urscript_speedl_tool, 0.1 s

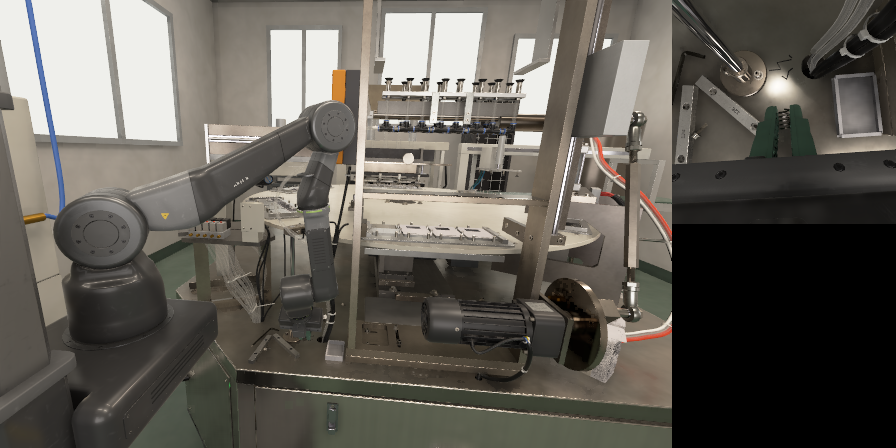R -73 516 791, 5 85 53, 100 0 -9, 11. Camera 574, 1 23 97, 100 -3 0

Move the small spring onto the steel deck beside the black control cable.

speedl(in_tool([0.009, -0.004, 0.086, -0.10, 0.08, 0.16]), a=5)
rq_move(234)
